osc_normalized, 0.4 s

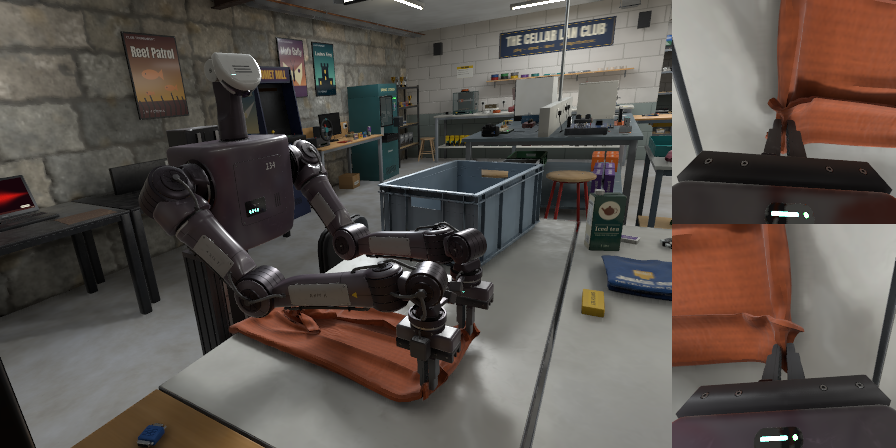R 627 -83 52, 1 0 -100, 100 1 1, 7. L 625 132 51, 1 0 -100, -100 -1 -1, 7. Base. Camera 901 -694 589, -58 76 -30, 80 59 -8

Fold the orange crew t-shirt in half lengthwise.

[-0.107, -0.015, 0.292, 0.009, -0.155, -0.006, 0.90, -0.082, -0.013, 0.299, -0.003, -0.165, -0.022, 0.93, 0.000, 0.000, 0.000]
